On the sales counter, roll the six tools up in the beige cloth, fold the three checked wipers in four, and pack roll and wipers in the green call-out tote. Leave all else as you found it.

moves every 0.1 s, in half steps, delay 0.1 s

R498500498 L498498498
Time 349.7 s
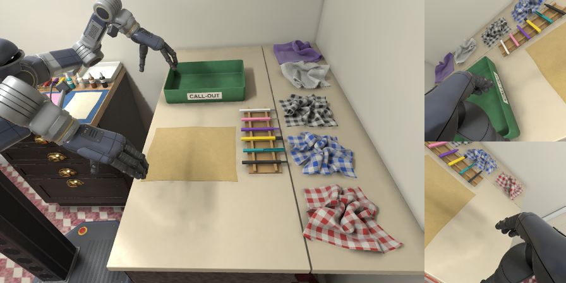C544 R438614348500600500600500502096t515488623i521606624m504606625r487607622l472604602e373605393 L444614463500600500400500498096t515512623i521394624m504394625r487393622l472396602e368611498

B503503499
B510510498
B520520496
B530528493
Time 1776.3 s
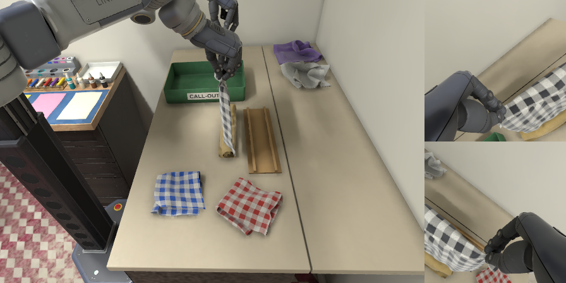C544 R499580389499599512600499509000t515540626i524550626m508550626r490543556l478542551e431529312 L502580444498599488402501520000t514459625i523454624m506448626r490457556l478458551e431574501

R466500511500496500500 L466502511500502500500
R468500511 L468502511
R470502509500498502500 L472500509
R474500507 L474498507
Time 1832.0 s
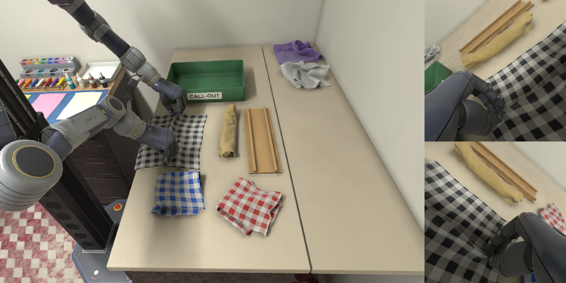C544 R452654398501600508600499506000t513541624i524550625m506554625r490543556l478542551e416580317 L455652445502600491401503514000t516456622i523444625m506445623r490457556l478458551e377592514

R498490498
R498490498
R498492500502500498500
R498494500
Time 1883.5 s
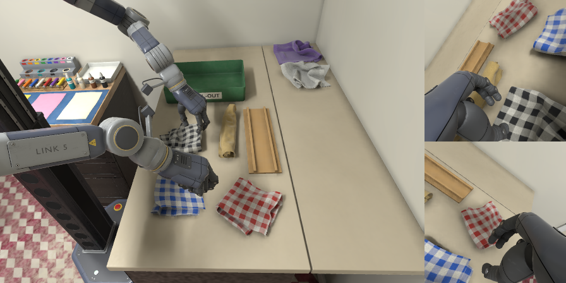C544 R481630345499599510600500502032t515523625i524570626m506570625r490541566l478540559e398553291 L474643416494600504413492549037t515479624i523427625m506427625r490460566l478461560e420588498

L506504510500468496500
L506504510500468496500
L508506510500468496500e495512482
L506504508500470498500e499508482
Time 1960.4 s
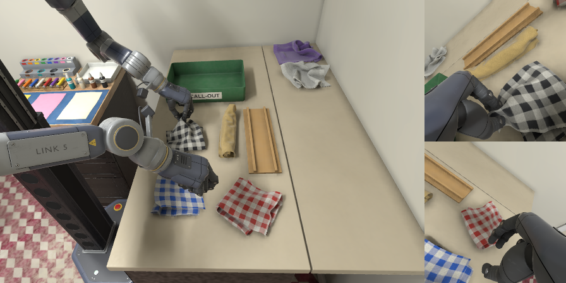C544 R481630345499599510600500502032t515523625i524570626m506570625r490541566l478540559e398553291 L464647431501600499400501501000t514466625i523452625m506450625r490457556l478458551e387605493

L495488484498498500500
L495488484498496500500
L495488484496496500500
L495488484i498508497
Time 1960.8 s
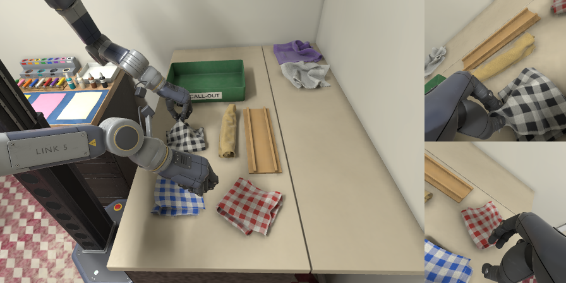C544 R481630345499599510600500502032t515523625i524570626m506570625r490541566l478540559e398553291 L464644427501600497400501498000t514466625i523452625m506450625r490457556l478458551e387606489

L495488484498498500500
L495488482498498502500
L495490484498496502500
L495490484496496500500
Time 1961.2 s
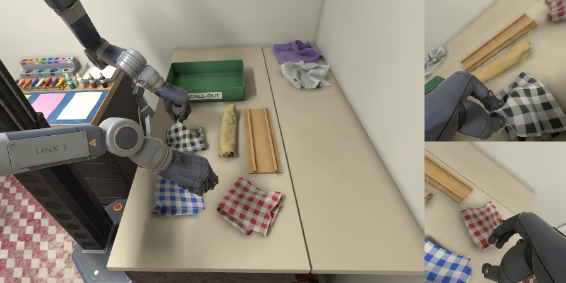C544 R481630345499599510600500502032t515523625i524570626m506570625r490541566l478540559e398553291 L463642423500600496400500497000t514466625i524453625m506450625r490457556l478458551e387607486

L493492482
L493494482496498500500
L493498482496498500500
L493498482496498500500
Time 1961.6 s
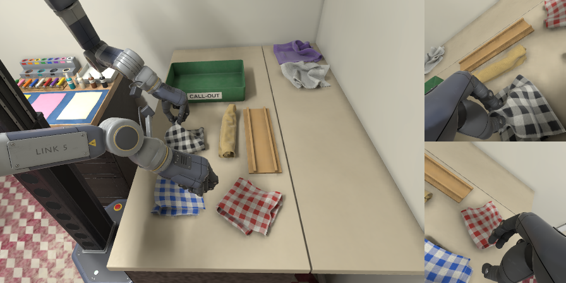C544 R481630345499599510600500502032t515523625i524570626m506570625r490541566l478540559e398553291 L462641418500600493400500495000t514466625i524453625m506450625r490457556l478458551e388609481

L493498482
L495498482498498500500
L495498484496498500500
L495498486496498498500
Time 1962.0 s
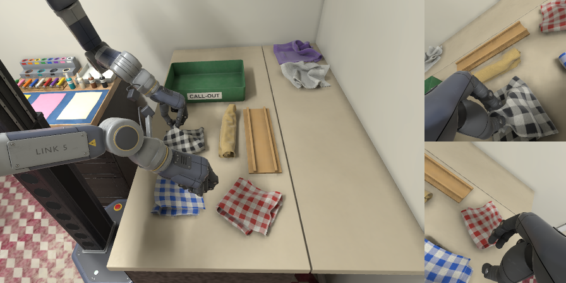C544 R481630345499599510600500502032t515523625i524570626m506570625r490541566l478540559e398553291 L461640414500600491400500493000t514466625i524453625m506450625r490457556l478458551e389609480

L494502494
L494506504498500500500
L496508512
L495508516
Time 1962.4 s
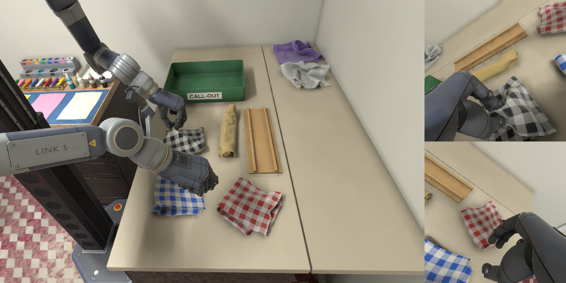C544 R481630345499599510600500502032t515523625i524570626m506570625r490541566l478540559e398553291 L460641413501599490400500492000t514466625i524453625m506450625r490457556l478458551e388609479

L495510516
L495510516
L495510516
L495508516
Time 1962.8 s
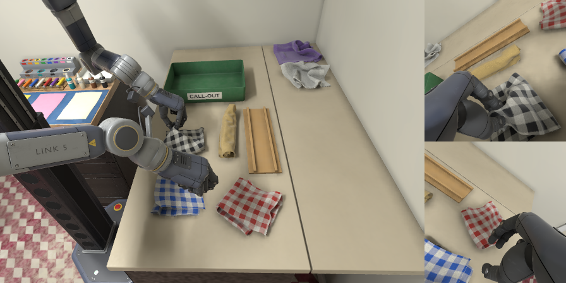C544 R481630345499599510600500502032t515523625i524570626m506570625r490541566l478540559e398553291 L460644416501599490400500493000t514466625i524453625m506450625r490457556l478458551e383609480

L495508516
L495510516
L495510516502498500500
L495510516
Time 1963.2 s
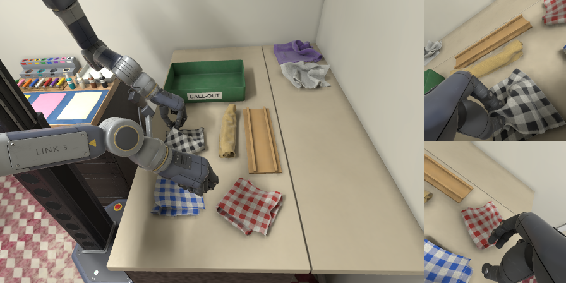C544 R481630345499599510600500502032t515523625i524570626m506570625r490541566l478540559e398553291 L459646420501600490400500492000t514466625i524453625m506450625r490457556l478458551e384608485

L497510514502500500500
L497510514
L495510514502500500500
L497510514502500500500
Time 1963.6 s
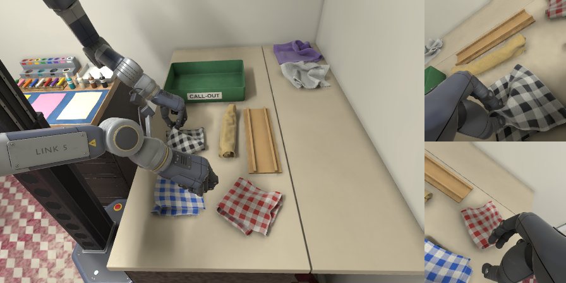C544 R481630345499599510600500502032t515523625i524570626m506570625r490541566l478540559e398553291 L459648422501600491400500492000t514466625i524453625m506450625r490457556l478458551e385607488

L498510512502500500500
L498508512502500500500
L497508514502500500500
L497510514502500500500
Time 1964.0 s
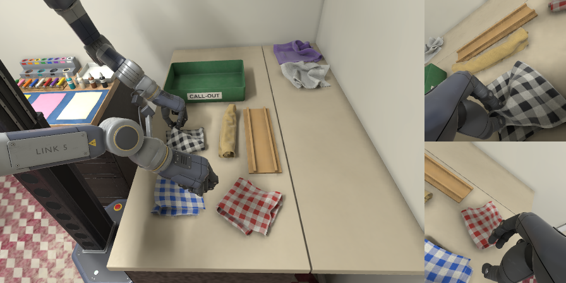C544 R481630345499599510600500502032t515523625i524570626m506570625r490541566l478540559e398553291 L459651424501600493400500492000t514466625i524453625m506450625r490457556l478458551e386606490

L498510512502500500500
L498508510502500500500
L498504508
L498502506
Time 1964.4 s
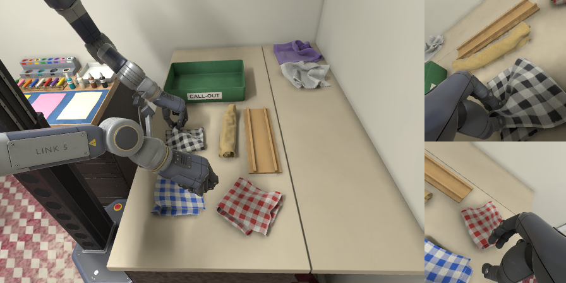C544 R481630345499599510600500502032t515523625i524570626m506570625r490541566l478540559e398553291 L459653427500600495400500492000t514466625i524453625m506450625r490457556l478458551e386605492

L498502504
hold
hold
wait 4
L498496502
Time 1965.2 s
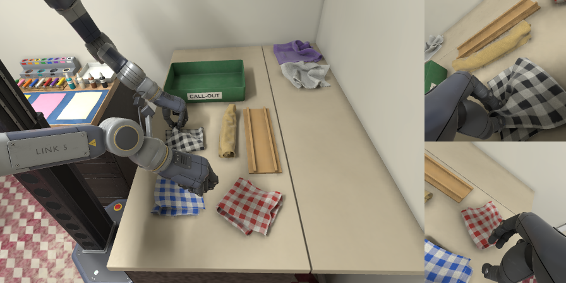C544 R481630345499599510600500502032t515523625i524570626m506570625r490541566l478540559e398553291 L459653427500600495400500492000t514466625i524453625m506450625r490457556l478458551e386605493

L498494504500500496500
L500490504500502492500
L502488504500502492500
L502486504500502490500
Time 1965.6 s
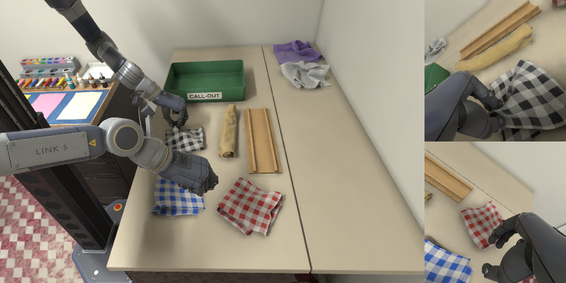C544 R481630345499599510600500502032t515523625i524570626m506570625r490541566l478540559e398553291 L460652427504600495400504493000t514466625i524453625m506450625r490457556l478458551e386604494

L502486504500502488500
L502484506500502490500
L502484504500502490500
L504486504500502488500
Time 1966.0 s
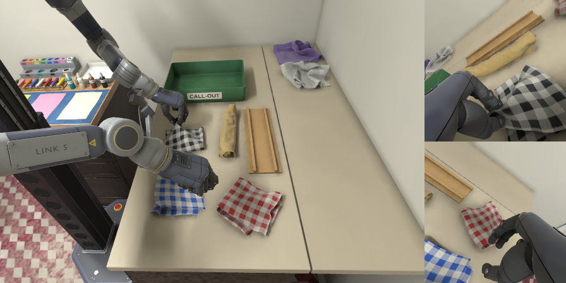C544 R481630345499599510600500502032t515523625i524570626m506570625r490541566l478540559e398553291 L461648428512599495401511494000t514466625i524453625m506450625r490457556l478458551e387603497

L506488506500502488500
L508490506500504488500
L508492506500504488500
L510494508500504488500
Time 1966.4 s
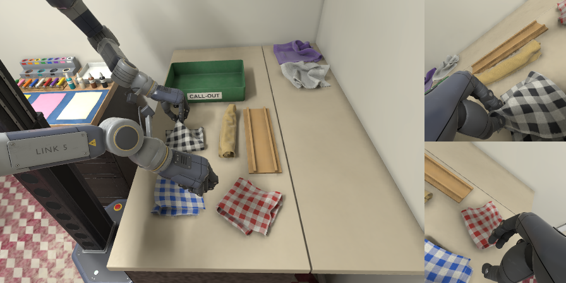C544 R481630345499599510600500502032t515523625i524570626m506570625r490541566l478540559e398553291 L463646429521598496402521497000t514466625i524452625m506450625r490457556l478458551e387602500

L510496508498504488500
L510494508499504486500
L510494508501504486500
L510496508500504488500t503480493
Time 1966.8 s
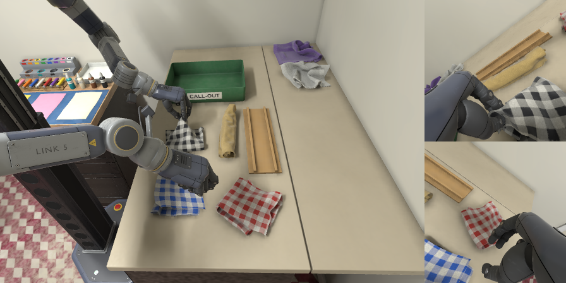C544 R481630345499599510600500502032t515523625i524570626m506570625r490541566l478540559e398553291 L466645431531595495405531500000t514466625i524452625m506450625r490457556l478458551e388599504

L508496506498504490500
L506496504498504492500
L504498504
L500498504500500498500
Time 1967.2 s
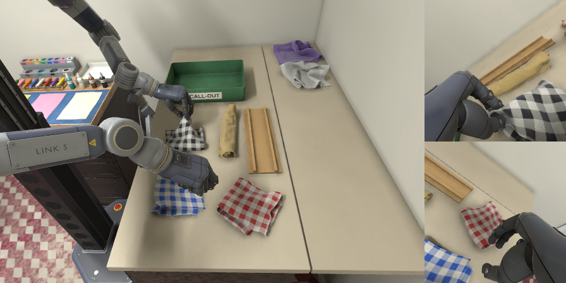C544 R481630345499599510600500502032t515523625i524570626m506570625r490541566l478540559e398553291 L468644432536593493407537503000t514466625i524452625m506450625r490457556l478458551e388598506

L498498502
hold
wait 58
L498496500
L500494500500500498500
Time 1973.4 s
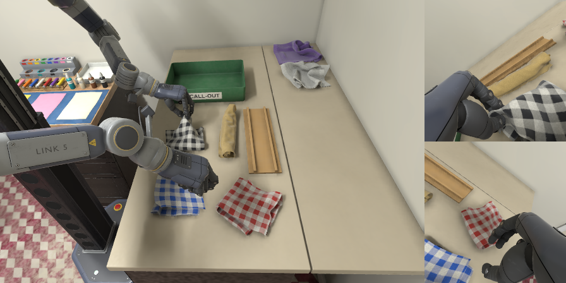C544 R481630345499599510600500502032t515523625i524570626m506570625r490541566l478540559e398553291 L468644432537593493407537502000t514466625i524452625m506450625r490457556l478458551e388598506

L502490498500498498500
L502486498500496498500
L502484498500494496500
L502484498500494496500
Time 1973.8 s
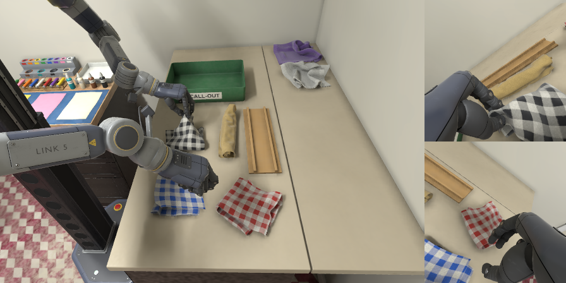C544 R481630345499599510600500502032t515523625i524570626m506570625r490541566l478540559e398553291 L469642431538592494407538501000t514466625i524452625m506450625r490457556l478458551e388599505

L502484498500496496500
L502484498500496498500
L500488498500496498500
L500492500
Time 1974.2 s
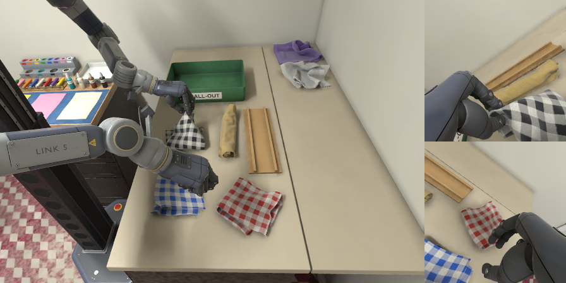C544 R481630345499599510600500502032t515523625i524570626m506570625r490541566l478540559e398553291 L470639431540591496408540498000t514466625i524452625m506450625r490457556l478458551e387600502

hold
hold
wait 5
L498500500
L500504500
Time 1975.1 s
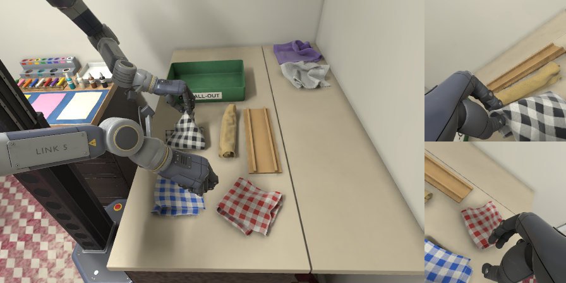C544 R481630345499599510600500502032t515523625i524570626m506570625r490541566l478540559e398553291 L471638431541591496409541497000t514466625i524452625m506450625r490457556l478458551e387601502

L504508502500500498500
L504510502
L506512500498498498500e492506490
L506512500e492508488
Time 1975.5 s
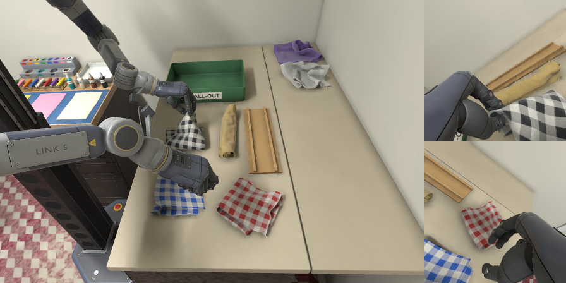C544 R481630345499599510600500502032t515523625i524570626m506570625r490541566l478540559e398553291 L472640430542591496409542497000t514466625i524452625m506450625r490457556l478458551e387601501

L506514502500500498500
L506512502500500496500
L504512500
L502512498
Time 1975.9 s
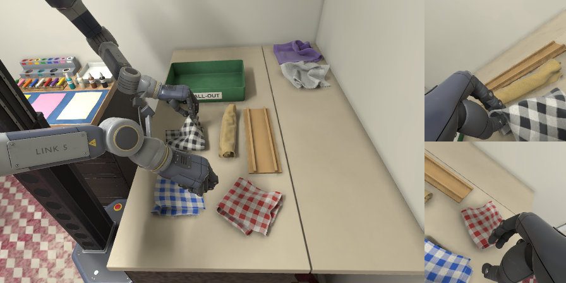C544 R481630345499599510600500502032t515523625i524570626m506570625r490541566l478540559e398553291 L474643430543590496410543496000t514466625i524452625m506450625r490457556l478458551e386602499

L498512498500498498500
L492510498
L488508498
L488510500
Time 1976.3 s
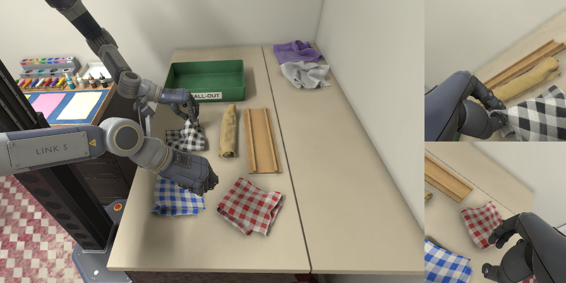C544 R481630345499599510600500502032t515523625i524570626m506570625r490541566l478540559e398553291 L473645429544590496410544495000t514466625i524452625m506450625r490457556l478458551e386603498

L488510500500498500500
L488508498
L488508496
L488508496
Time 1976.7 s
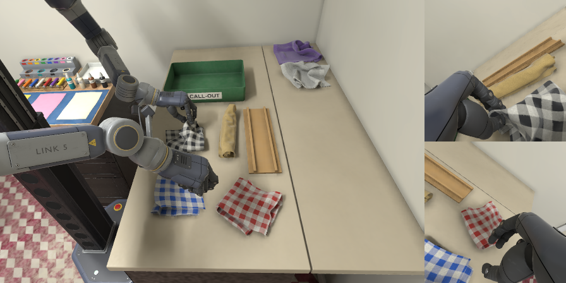C544 R481630345499599510600500502032t515523625i524570626m506570625r490541566l478540559e398553291 L471648429544590497410544494000t514466625i524452625m506450625r490457556l478458551e386603498

L486508497500498502500
L486508497500498504500
L486506497500500504500
L486504499500500504500
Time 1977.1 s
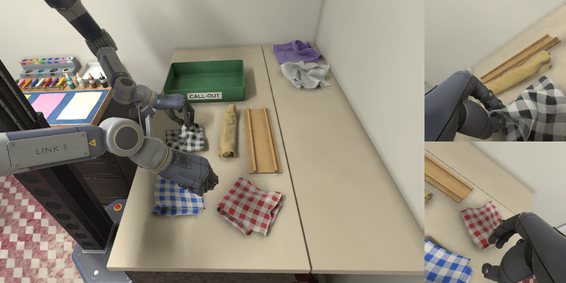C544 R481630345499599510600500502032t515523625i524570626m506570625r490541566l478540559e398553291 L469650428542591497410542494000t514466625i524452625m506450625r490457556l478458551e386603497

L486504499498498504500
L486506497498498504500
L486506497500500504500
L486504499500500504500
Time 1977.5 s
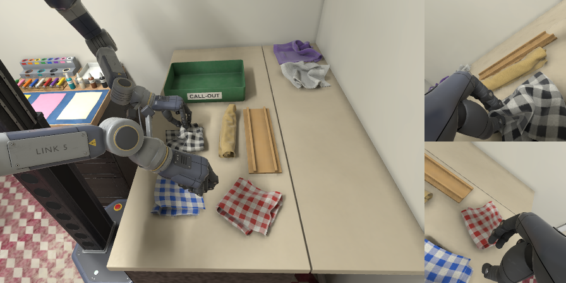C544 R481630345499599510600500502032t515523625i524570626m506570625r490541566l478540559e398553291 L466651427540592497408539492000t514466625i524452625m506450625r490457556l478458551e386603497

L490502500
L494502500500500502500
hold
hold
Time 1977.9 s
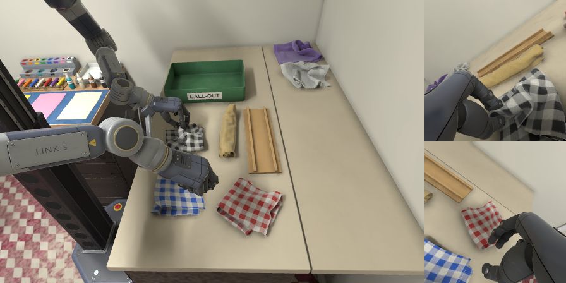C544 R481630345499599510600500502032t515523625i524570626m506570625r490541566l478540559e398553291 L464652427538593497408537493000t514466625i524452625m506450625r490457556l478458551e386603497

hold
L496496502
L494494502
L492492502
L492488502500502502500
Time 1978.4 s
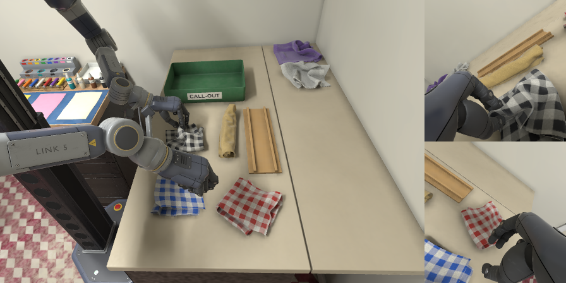C544 R481630345499599510600500502032t515523625i524570626m506570625r490541566l478540559e398553291 L464651427538593497408537493000t514466625i524452625m506450625r490457556l478458551e386603498

L490486504
L490484504500502502500
L490486502502504504500
L490486502
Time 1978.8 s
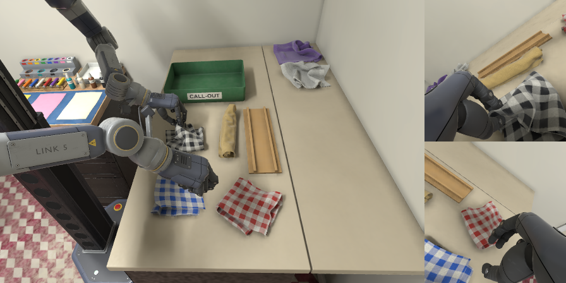C544 R481630345499599510600500502032t515523625i524570626m506570625r490541566l478540559e398553291 L462648427536593496407536494000t514466625i524452625m506450625r490457556l478458551e386602499

L488486500500502502500
L488488498500502502500
L488492494502502502500
L488494492502502502500
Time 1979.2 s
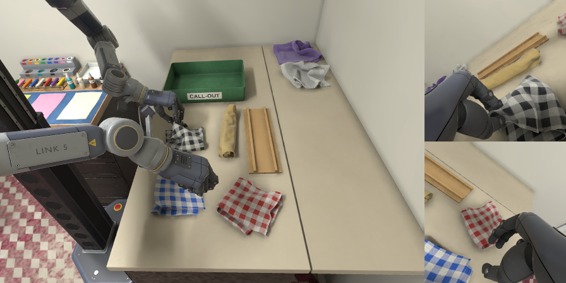C544 R481630345499599510600500502032t515523625i524570626m506570625r490541566l478540559e398553291 L460646426534594496406534496000t514466625i524453625m506450625r490457556l478458551e387601501

L488494490502502502500
L488494488504502502500
L488494488
L488494488502502500500
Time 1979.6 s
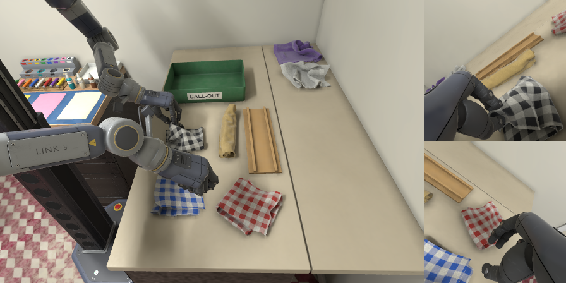C544 R481630345499599510600500502032t515523625i524570626m506570625r490541566l478540559e398553291 L457644423532595498405532498000t514466625i524453625m506450625r490457556l478458551e387603498

L488494490504502502500e510500494
L488494490502502502500e514500495
L488496488502502502500e506504490
L490498488502502502500
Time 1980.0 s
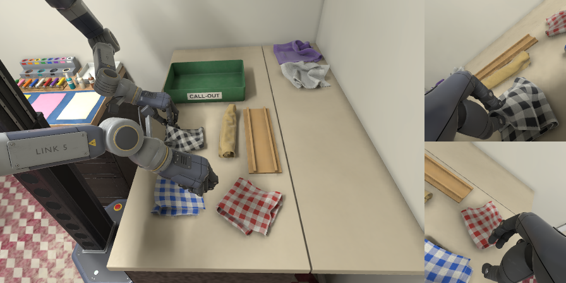C544 R481630345499599510600500502032t515523625i524570626m506570625r490541566l478540559e398553291 L455643420531595500405531501000t514466625i524453625m506450625r490457556l478458551e389603496

L493500486502502502500
L493502486502502502500
L493502486502502500500
L493502486502502500500
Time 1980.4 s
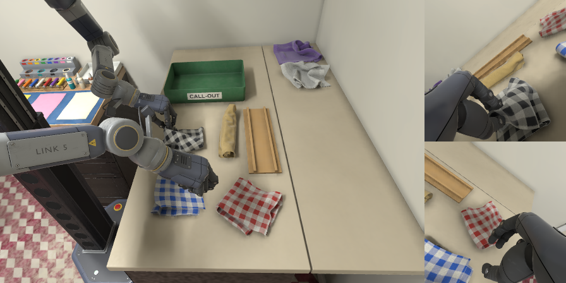C544 R481630345499599510600500502032t515523625i524570626m506570625r490541566l478540559e398553291 L454644417530596501405530503000t514466625i524452625m506450625r490457556l478458551e388605493

L493504486502502502500
L493502486
L492502488502502502500
L494502488
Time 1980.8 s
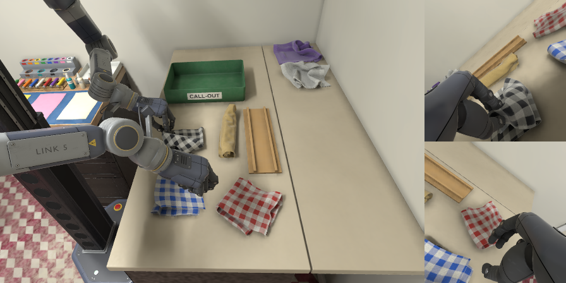C544 R481630345499599510600500502032t515523625i524570626m506570625r490541566l478540559e398553291 L453644414528596502404528504000t514466625i524452625m506450625r490457556l478458551e387606490

L494502492
L496500496
hold
hold
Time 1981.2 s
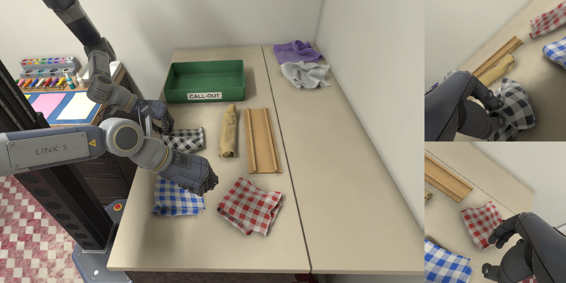C544 R481630345499599510600500502032t515523625i524570626m506570625r490541566l478540559e398553291 L452645412528596502404528505000t514466625i524452625m506450625r490457556l478458551e386607487

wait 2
L498498504502500498500
L500498506
L502496508504498496500
L504494512506498494500
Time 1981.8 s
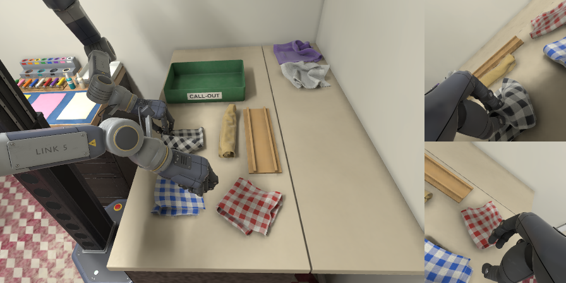C544 R481630345499599510600500502032t515523625i524570626m506570625r490541566l478540559e398553291 L452645413529596504404529505000t514466625i524452625m506450625r490457556l478458551e386607487

L504494512508498494500
L505494514508496494500
L505494514508496492500
L503494514508496492500
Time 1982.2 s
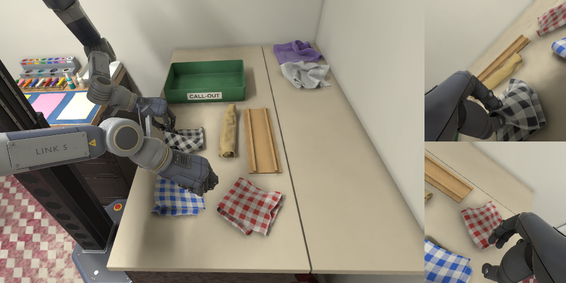C544 R481630345499599510600500502032t515523625i524570626m506570625r490541566l478540559e398553291 L454643416534593511406533505000t514466625i524452625m506450625r490457556l478458551e386607487

L503496514508498492500
L505496514506498494500
L505498514504498496500
L507500516504500496500
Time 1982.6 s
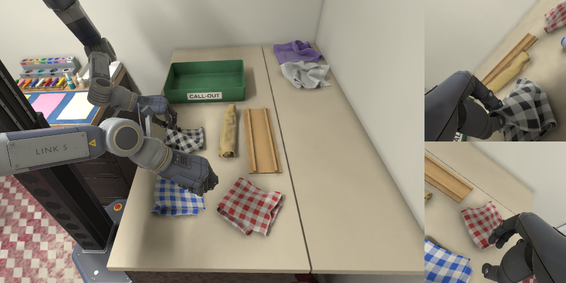C544 R481630345499599510600500502032t515523625i524570626m506570625r490541566l478540559e398553291 L456643418537592516407537505000t514466625i524452625m506450625r490457556l478458551e387607487

L507500516502500496500
L505500516500500496500
L505500516502500496500
L507498514
